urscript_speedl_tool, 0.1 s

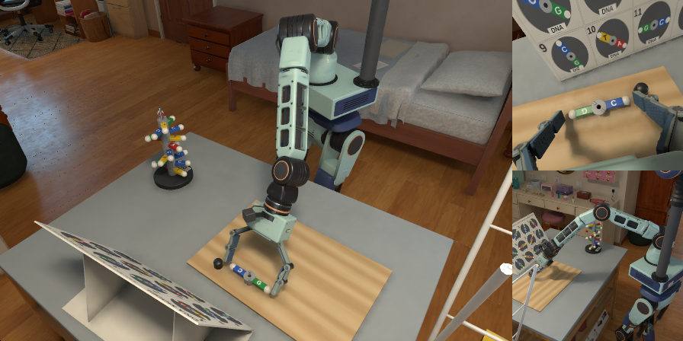R -30 773 548, -36 83 -42, -78 -2 63, 138. Base. Camera 1641, -1 63 78, 100 2 0

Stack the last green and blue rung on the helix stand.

speedl(in_tool([0.004, -0.002, 0.024, 0.00, 0.00, 0.00]), a=5)
rq_move(0)
set_base([0.000, 0.000, 0.00])
